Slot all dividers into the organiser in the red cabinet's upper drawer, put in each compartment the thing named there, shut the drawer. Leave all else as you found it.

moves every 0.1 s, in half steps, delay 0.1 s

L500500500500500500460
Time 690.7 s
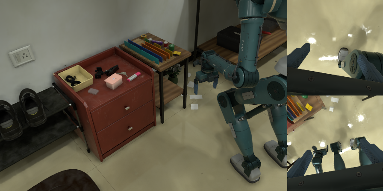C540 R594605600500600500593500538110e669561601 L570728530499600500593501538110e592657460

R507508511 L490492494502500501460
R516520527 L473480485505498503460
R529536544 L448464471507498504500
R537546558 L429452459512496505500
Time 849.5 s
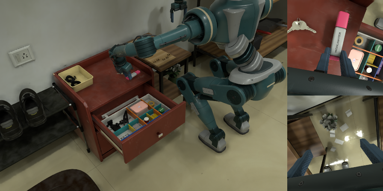C540 R550701708500600500583500556110e620639680 L463722560521595522573500432024e493636497

L498526369486506508500
L498528369484506508500
L497528370485506510500
L498530369485506510500
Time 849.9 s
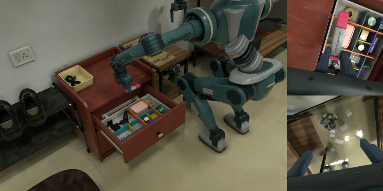C540 R550701708500600500583500556110e620639680 L463727533515598511570498429024e501630489

L498530369485504510500
L497532370484504508500e521494484
L497530372486506508500
L496530373487506509500
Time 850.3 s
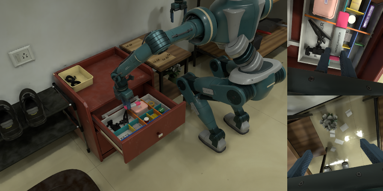C540 R550701708500600500583500556110e620639680 L462734505508600500568494427024e506626485

L497530375485506510500
L498532386486506508500
L499538421489504506500
L498540462
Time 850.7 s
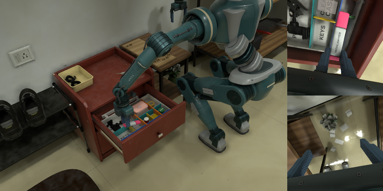C540 R550701708500600500583500556110e620639680 L462741478502599490565491424024e508628483

L498526488
hold
hold
L501500502
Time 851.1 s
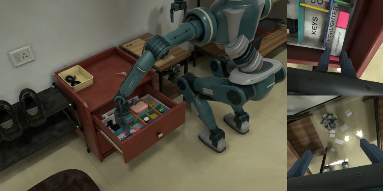C540 R550701708500600500583500556110e620639680 L462746473501599488565490424024e506632485

L501504502
L501518502
L499536503499500498500
L499548503
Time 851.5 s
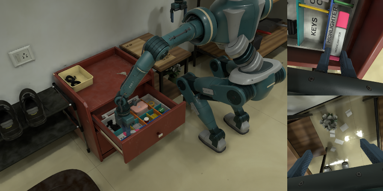C540 R550701708500600500583500556110e620639680 L462749473501599488565490424024e505633485

L499552503
L500542500e468528529
L497530499e472516528
hold
